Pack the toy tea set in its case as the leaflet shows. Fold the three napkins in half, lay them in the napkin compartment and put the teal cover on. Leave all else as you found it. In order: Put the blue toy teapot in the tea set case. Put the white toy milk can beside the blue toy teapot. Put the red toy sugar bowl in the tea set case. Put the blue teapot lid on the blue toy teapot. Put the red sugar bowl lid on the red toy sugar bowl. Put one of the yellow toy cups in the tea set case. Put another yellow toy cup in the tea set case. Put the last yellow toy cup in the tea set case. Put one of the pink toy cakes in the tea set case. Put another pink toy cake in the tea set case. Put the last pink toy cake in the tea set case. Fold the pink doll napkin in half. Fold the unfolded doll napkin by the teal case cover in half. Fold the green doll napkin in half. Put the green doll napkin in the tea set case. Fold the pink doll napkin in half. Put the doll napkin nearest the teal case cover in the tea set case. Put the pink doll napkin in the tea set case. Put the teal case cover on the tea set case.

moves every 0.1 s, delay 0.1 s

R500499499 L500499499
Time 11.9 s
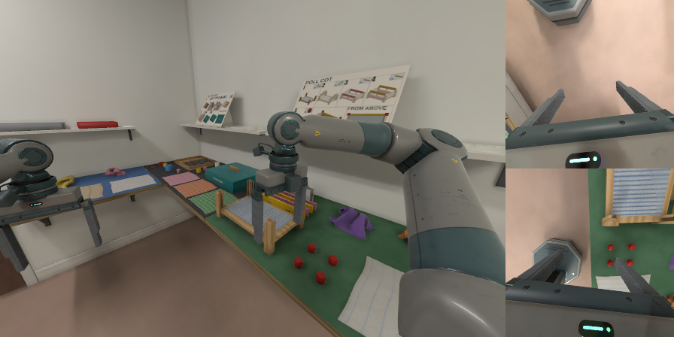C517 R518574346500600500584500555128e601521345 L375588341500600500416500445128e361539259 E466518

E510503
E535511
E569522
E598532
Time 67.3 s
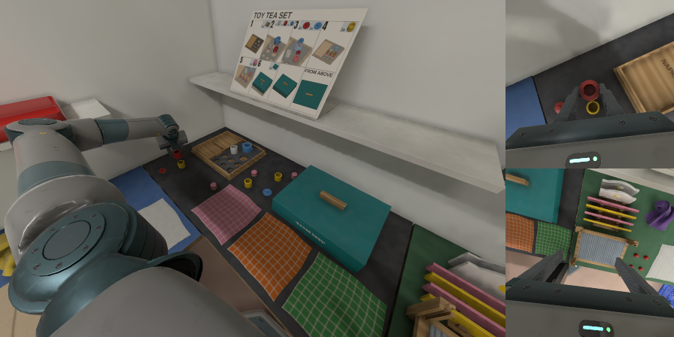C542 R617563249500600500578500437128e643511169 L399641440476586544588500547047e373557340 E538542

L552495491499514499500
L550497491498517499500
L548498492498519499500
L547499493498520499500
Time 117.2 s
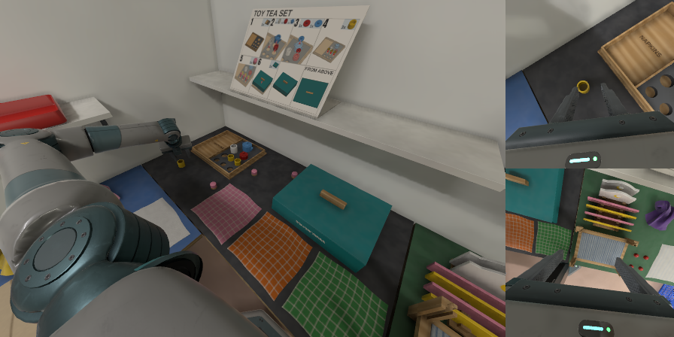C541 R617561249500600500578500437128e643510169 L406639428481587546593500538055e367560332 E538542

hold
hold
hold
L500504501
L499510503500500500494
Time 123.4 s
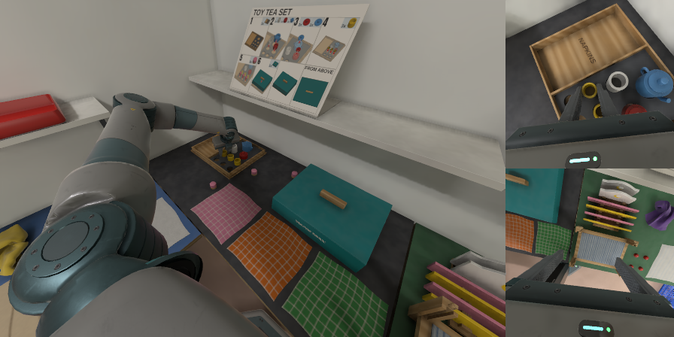C542 R617561248500600500578500437128e642510169 L460648448478587545590500544035e414553370 E538542

L500499499500500500510
L500499499500500500507
hold
L499498499
hold
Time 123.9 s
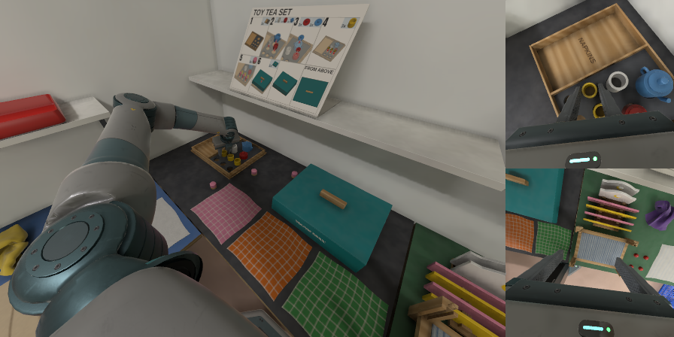C542 R617561248500600500578500437128e642510169 L460648448478587545590500544042e414553370 E538542

hold
hold
L501493498
L501487497
L502479496
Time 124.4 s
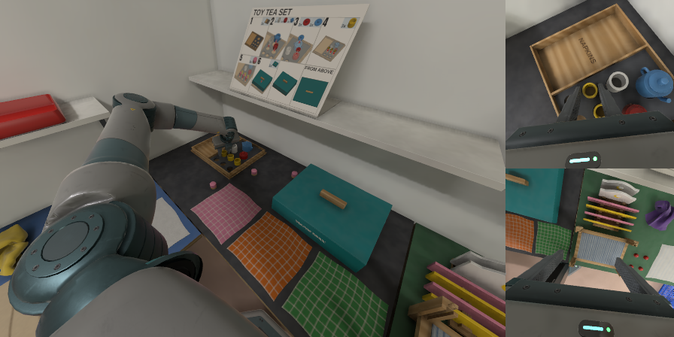C542 R617561248500600500578500437128e642510169 L460647448478587545590500544042e413552370 E538542

L502475493500501500500
L499479481499507500500
L495488467498513500503
L493495457498517500500
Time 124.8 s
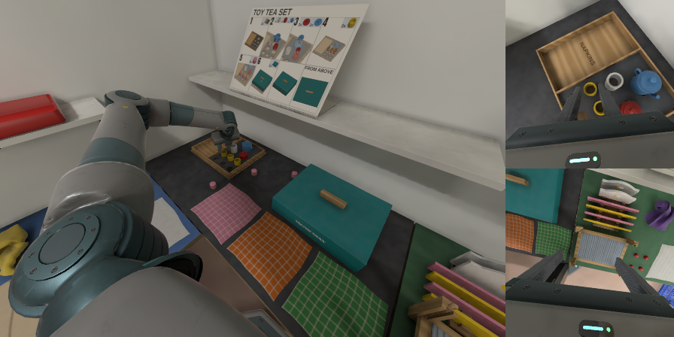C542 R617561248500600500578500437128e642510169 L460640445479587545591500542042e409550368 E538542

L492498454498519500500e459501475
L493498454497519499500
L493499454497519499500
L493499454498519500500
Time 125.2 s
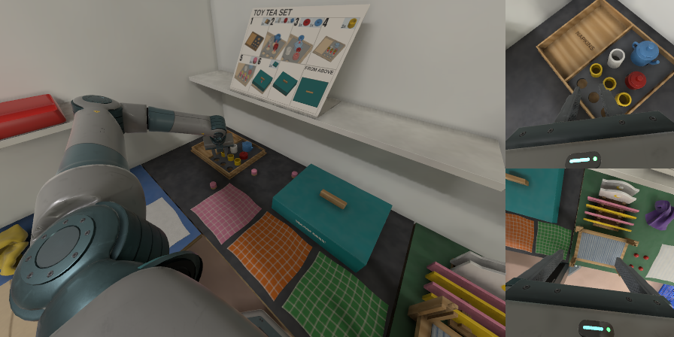C542 R617561248500600500578500437128e642510169 L458639430490588546598500521045e394551360 E538542

L493500455498520500503
L495500455498520500500
L495501456497519500500
L495502457497519500500
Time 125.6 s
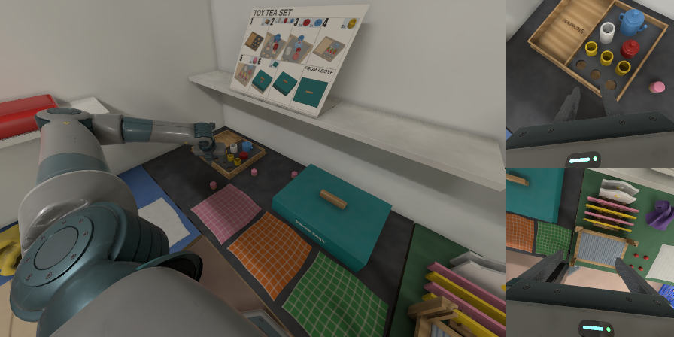C542 R617561249500600500578500437128e642510169 L455639414501589546600501496048e380555348 E538542

L495503457498519500500
L496502457498519500500
L496502458499519500500
L497501465499516500500
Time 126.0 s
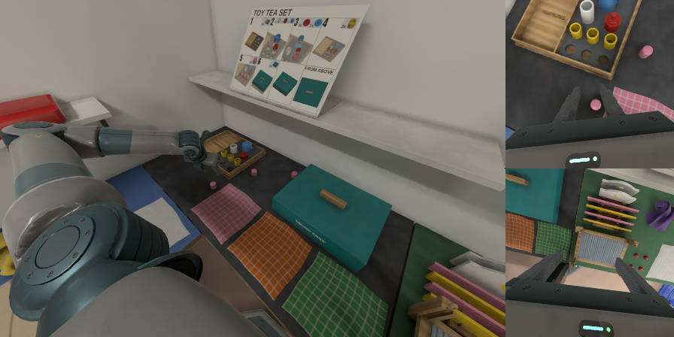C541 R617561249500600500578500437128e642510169 L453640398511590542596501472048e370558337 E538542

L497501473499512499500e486508477
L498500484499507499500
hold
L500500497500501500500
